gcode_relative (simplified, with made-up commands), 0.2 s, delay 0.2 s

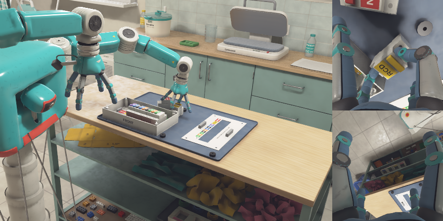R 392 -150 367, 0 0 -100, 0 100 0, 126, tips 0 -73 123, 72 0 123, 0 72 123, -72 0 123. L 486 571 64, -16 5 -99, 26 96 1, 38, tips 0 22 121, 80 0 120, 0 -29 122, -81 0 120. Base. Camera 832 -1024 756, -22 89 -40, 97 26 4

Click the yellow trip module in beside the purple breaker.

T2 G91 G1 X-0.3 Y0.0 Z15.3 A0.0 B0.0 C0.0 S23.0
